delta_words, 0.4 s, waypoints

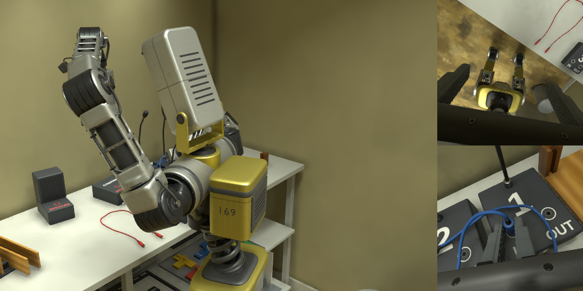R -218 813 1950, -43 63 65, 84 0 55, 14. L -334 367 1206, 0 100 0, 37 0 93, 110. Base. Camera 1688, 0 35 94, 100 0 0

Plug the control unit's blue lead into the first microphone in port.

R right 2 down 10 near 3 tipnear 1 tipright 1 close 14 L left 1 away 4 tipaway 0 B500500500
